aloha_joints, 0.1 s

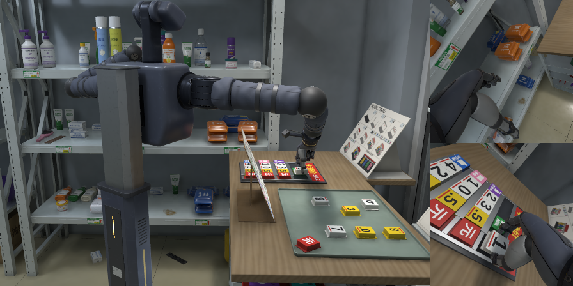R joints 84 75 -111 96 99 -28 -21, 514 -381 58, 0 0 -100, 83 55 0, 38, tips 15 20 124, 24 74 125, 6 74 125, -10 43 56, -22 42 51. L joints 25 80 8 139 81 -94 47, 384 325 329, 0 0 -100, -100 0 0, 96, tips 15 12 123, 21 -106 124, 4 -106 125, -12 -107 122, -28 -104 102. Torso joints 731. Base. Camera -928 -968 571, 79 56 -26, 58 -81 0
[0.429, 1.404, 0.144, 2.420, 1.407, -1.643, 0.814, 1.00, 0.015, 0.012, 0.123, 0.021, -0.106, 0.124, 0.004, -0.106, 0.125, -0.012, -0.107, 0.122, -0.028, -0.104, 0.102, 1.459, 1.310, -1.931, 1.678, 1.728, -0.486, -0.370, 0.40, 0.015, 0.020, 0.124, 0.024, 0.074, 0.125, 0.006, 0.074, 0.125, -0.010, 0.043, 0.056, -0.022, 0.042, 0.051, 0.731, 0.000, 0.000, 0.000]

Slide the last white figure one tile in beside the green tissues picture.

[0.432, 1.407, 0.140, 2.420, 1.408, -1.641, 0.815, 1.00, 0.015, 0.012, 0.123, 0.021, -0.106, 0.124, 0.004, -0.106, 0.125, -0.012, -0.107, 0.122, -0.028, -0.104, 0.102, 1.438, 1.302, -1.919, 1.653, 1.793, -0.486, -0.431, 0.24, 0.017, 0.048, 0.117, 0.022, 0.059, 0.122, 0.005, 0.060, 0.121, -0.010, 0.043, 0.056, -0.022, 0.042, 0.051, 0.730, 0.000, 0.000, 0.001]
